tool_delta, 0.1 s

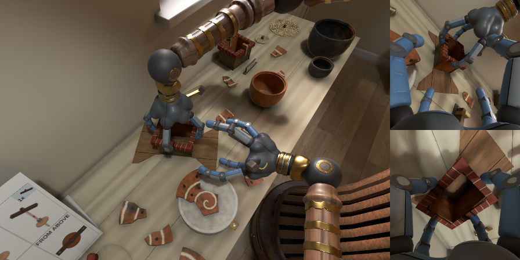R -80 620 409, 0 100 0, -22 0 -98, 110, tips 0 -63 179, 78 3 178, -1 67 179, -79 3 179. L 62 569 323, -84 29 46, -26 -96 14, 169, tips 0 95 179, 94 0 179, 0 -94 179, -95 0 179. Base. Camera 720, -1 83 55, 100 2 0

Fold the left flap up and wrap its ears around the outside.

R504490500500500509485t500516497i455508491m499453484r546510491 L500500500500500500501t500501500i500500500m500500500r500500500 B500500500
